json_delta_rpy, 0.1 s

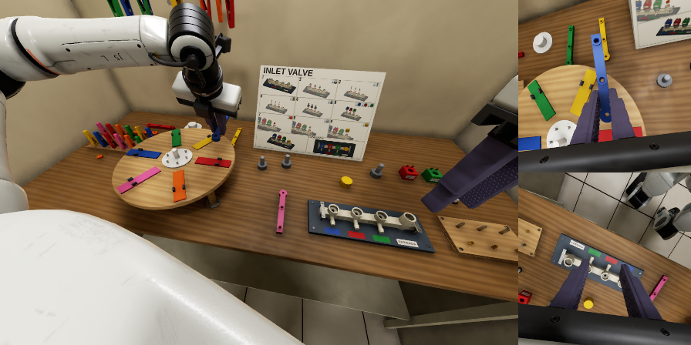R 407 -145 233, 0 0 -100, -57 82 0, 50. L 473 346 174, 39 30 -87, 31 -93 -18, 15. Base. Head 28 46. Camera 141 38 444, 61 33 -72, 47 -88 0

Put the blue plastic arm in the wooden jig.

{"left": {"position": {"x": -16.9, "y": 25.6, "z": 2.5}, "rotation": {"roll": 0.1, "pitch": -1.0, "yaw": 8.4}, "grip": 0.00}}
